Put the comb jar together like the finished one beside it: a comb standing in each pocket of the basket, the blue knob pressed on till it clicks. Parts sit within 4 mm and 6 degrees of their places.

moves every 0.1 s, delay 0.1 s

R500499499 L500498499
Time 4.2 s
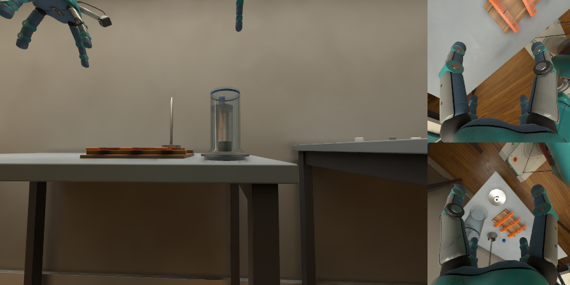C497 R512430315500600500400500502126t500427623i572500623m500572623r428500623e562411276 L410442330500600500600500499126t500573623i573500623m500427623r427500623e387423271 E501497

R500497499 L500497499
R500493498e500495499 L500493498e500495498
R500487497501500500500e500489497 L500488497501500500500e500489497
R500482496e499484495 L500483497e501484497
R500480498e497481495 L500479498e502481498
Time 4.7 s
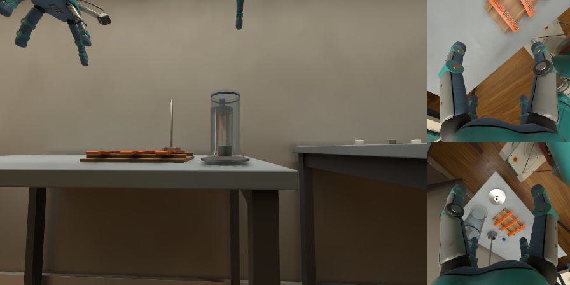C497 R512429314500600501400500502126t500427623i572500623m500572623r428500623e561412275 L410441329500600501600500499126t500573623i573500623m500427623r427500623e387423270 E501497

R500477499e495479494 L500475499e504478499
R500473499e490478492 L500472499e505478500
R500473498e490478491 L500474499e505479500
R499475499e491478491 L500476499e504479499
R500477499e494479494 L500477499e503479498
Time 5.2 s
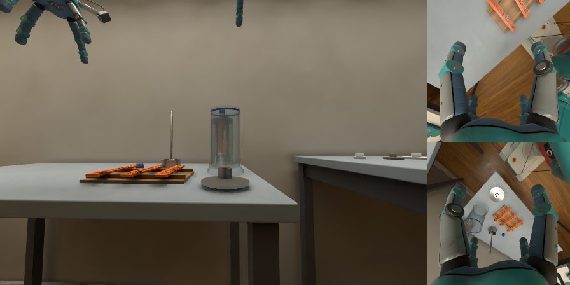C497 R512428314500600500400500502126t500427623i572500623m500572623r428500623e556411270 L410439329500600501600500499126t500573623i573500623m500427623r427500623e390422269 E501497

R500478499e495479495 L500477499e502479498
R500478499e495479495 L500478499e502479499
R500477500e494479494 L500478499e503479499
R500476499e492479493 L500477499e503479499
R500478499e495480496 L500478499e502479499
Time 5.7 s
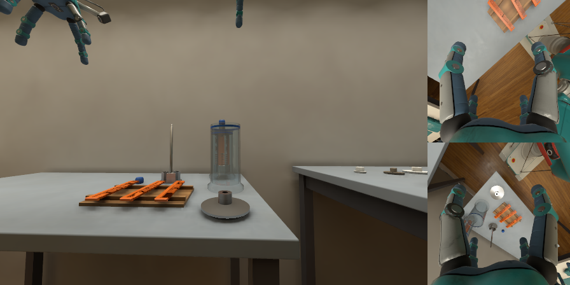C497 R512428314500600500400500502126t500427623i572500623m500572623r428500623e553412267 L410440329500600501600500499126t500573623i573500623m500427623r427500623e391423269 E501497

R500478499e496480496 L500478499e502479499
R500478500e493480495 L500477500e503479499
R499477500e492479494 L500477500e504478499
R500477499e495479496 L500478499e503479500
R500478499e497480497 L500478500e502479500
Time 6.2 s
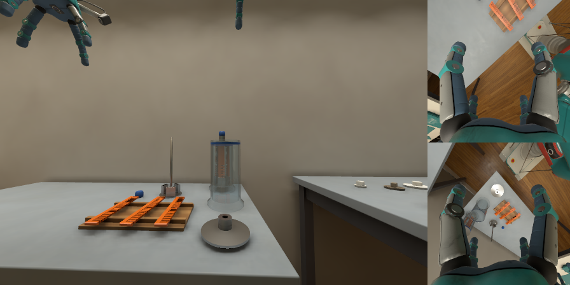C497 R512429315500600500400500502126t500427623i572500623m500572623r428500623e550414266 L410441330500600501600500499126t500573623i573500623m500427623r427500623e393425269 E501497

R500477500e495480496 L500477500e503479500
R500476500e494479496 L500476500e504478499
R500476499e497479497 L500477499e503478499
R500475498e499478497 L501478499e502478499
R500476498e500479498 L500478500e502479500
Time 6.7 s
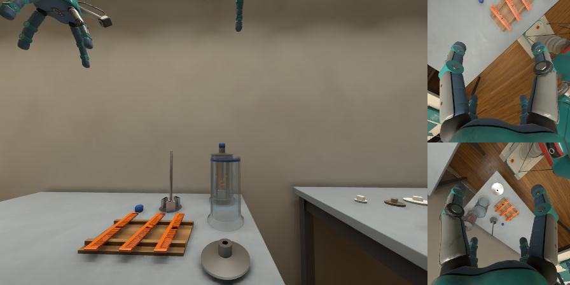C497 R512430315500600501400500502126t500427623i572500623m500572623r428500623e547416264 L410442330500600501600500499126t500573623i573500623m500427623r427500623e394425269 E501497

R500478500e499480499 L500478500e503479500
R500480500500500500500e501480500 L500480500e501479499
R500482498e503479497 L500484500e499481499
R500485496e503484496 L500489499499500500500e500487500
R500491497501500500500e501492497 L500494499e500494500
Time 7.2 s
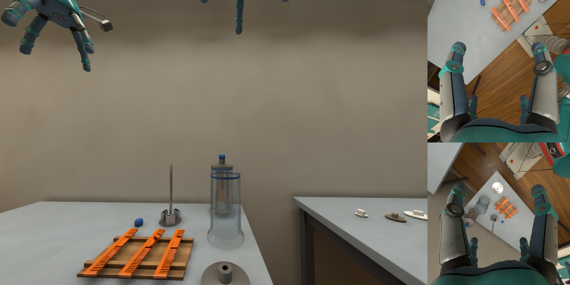C497 R512432315500600501400500502126t500427623i572500623m500572623r428500623e548415263 L410444331500600500600500499126t500573623i573500623m500427623r427500623e395425269 E501497

Re500499499
hold
hold
hold
hold
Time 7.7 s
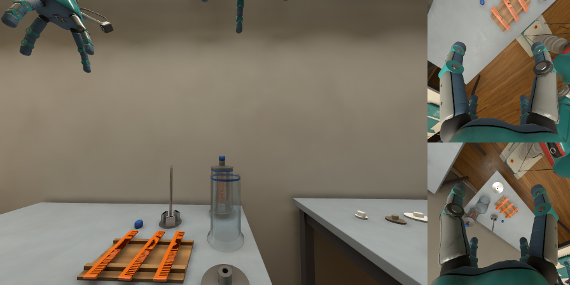C497 R512431315500600501400500502126t500427623i572500623m500572623r428500623e548415263 L410444331500600500600500499126t500573623i573500623m500427623r427500623e395425269 E501497

E495509
E480532
E460564
E443590
E437600
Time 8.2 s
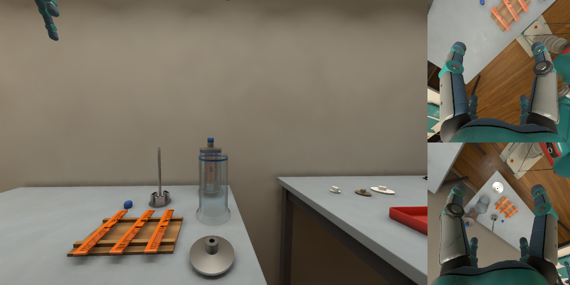C510 R501427315500600501401500489126t500427623i572500623m500572623r428500623e543411268 L398440317500600500599500512126t500573623i573500623m500427623r427500623e391421254 E493510

L500498499 E445588
E463559
hold
hold
hold
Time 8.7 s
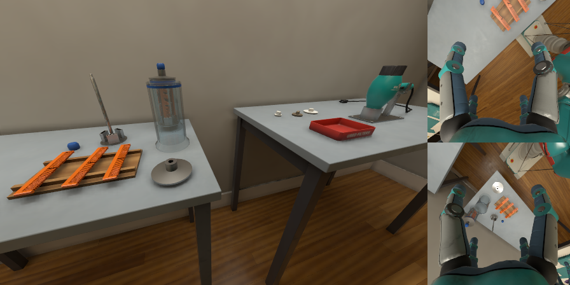C528 R485421314500600501405500470126t500427623i572500623m500572623r428500623e535404276 L383434296500600500595500531126t500573623i573500623m500427623r427500623e389415233 E482528

hold
hold
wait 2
B500500504
B500500512
B500500523
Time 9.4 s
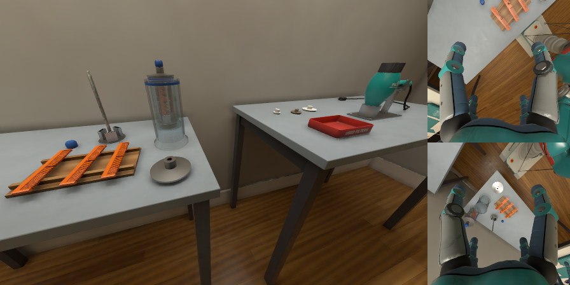C528 R484421314500600501405500470126t500427623i572500623m500572623r428500623e535404276 L383434296500600500595500531126t500573623i573500623m500427623r427500623e389415232 E482528

R503498501503501498500 L500498497 B500501534
R503498502 L499498497 B500502542
R501498502501501499500 B500503549
L499499500 B500505556
R500499501501500499500 B500506563
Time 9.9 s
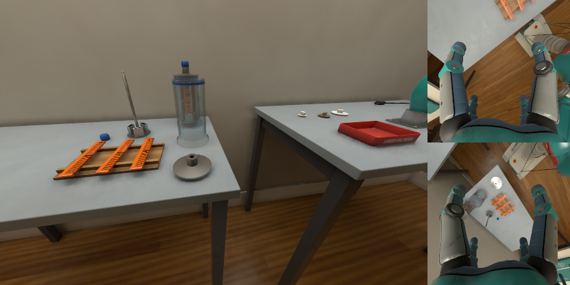C528 R485420315502600504404503471126t500427623i572500623m500572623r428500623e534405276 L382434295500600500595500531126t500573623i573500623m500427623r427500623e388415232 E482528

R500499500 B501508567
R500499501501501500500 L500499499 B500510571
R501499502501501500500 B500513574
B501515578
B502518579
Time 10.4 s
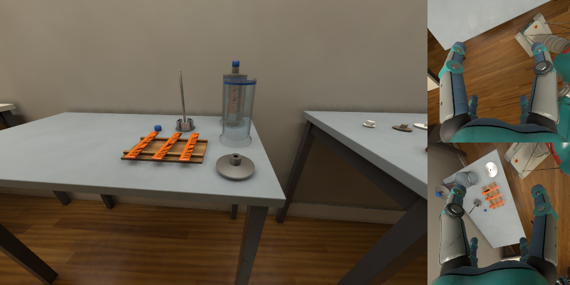C528 R486420316502600506404504472126t500427623i572500623m500572623r428500623e534404276 L382434295500600500595500531126t500573623i573500623m500427623r427500623e388415232 E482528

R499499501500500499500 B503520578
L500499500 B504522577
B504525569
B504528561
B503530558
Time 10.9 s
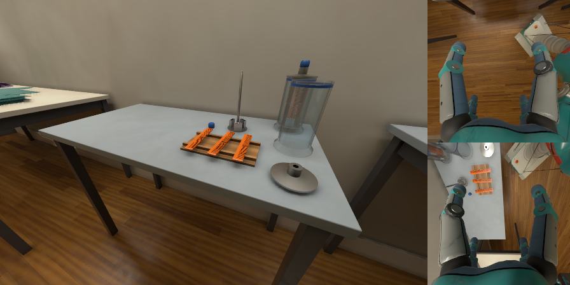C528 R486420316503600506404505472126t500427623i572500623m500572623r428500623e535405275 L382434295500600500595500531126t500573623i573500623m500427623r427500623e389415235 E482528

B503532551
R500499499 B502534547
B502536539
R500498499500500501500 L501499501 B502538531
R500499499 B501539524
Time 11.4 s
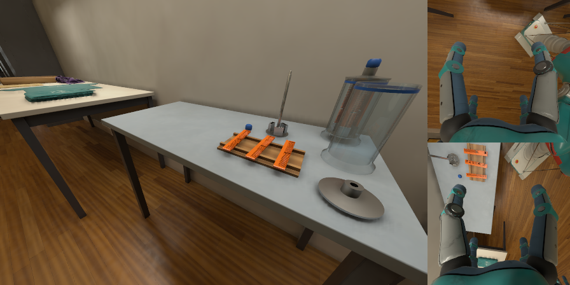C528 R486420315503600506404505472126t500427623i572500623m500572623r428500623e535405275 L382434295500600500595500531126t500573623i573500623m500427623r427500623e388415234 E482528

B500541510
R501499499499500501500 L502499501 B499541506
B501542505
B508542503
B518542490
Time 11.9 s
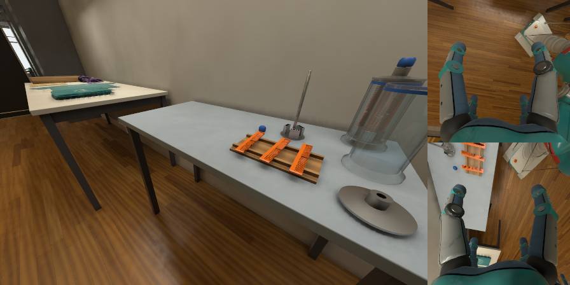C528 R485420315502600505404503472126t500427623i572500623m500572623r428500623e534405277 L382433295500600500595500531126t500573623i573500623m500427623r427500623e388415233 E482528

R498501504499499500500 B529542481
L501500506 B539541479
R500499501499500500500 B548540479
B555539479
B560538478
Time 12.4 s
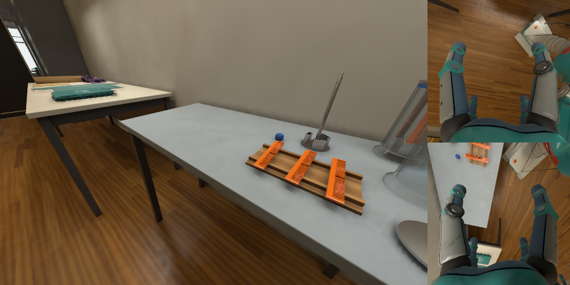C528 R485420315502600504404503471126t500427623i572500623m500572623r428500623e536405273 L382434296500600500595500531126t500573623i573500623m500427623r427500623e389415230 E482528

B564537478
R500499499 B565535478
B564534477
R500498497500500501500 L501498498 B561533477
B555532477
